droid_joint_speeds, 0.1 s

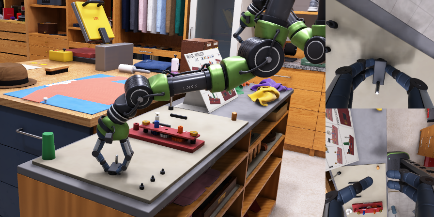R joints 25 -11 143 16 -98 160, 364 -322 324, -5 0 -100, -100 -4 5, 25, tips 0 -22 129, 12 21 131, -12 21 131. L joints 37 8 71 13 -42 160, 474 499 31, -2 -1 -100, 92 40 -2, 21, tips 0 20 144, 12 -18 146, -12 -18 146. Torso joints 823. Base. Camera -113 1282 480, 47 -84 -27, -87 -50 5

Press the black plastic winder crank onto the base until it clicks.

[0.00, 0.00, 0.00, 0.00, 0.00, 0.00, 0.80, 0.000, 0.000, 0.000, 0.000, 0.000, 0.000, 0.000, 0.000, 0.000, 0.01, -0.05, 0.21, 0.07, -0.20, -0.14, 0.95, 0.000, 0.000, 0.000, 0.000, 0.000, 0.000, 0.000, 0.000, 0.000, 0.000, 0.000, 0.000, 0.00]
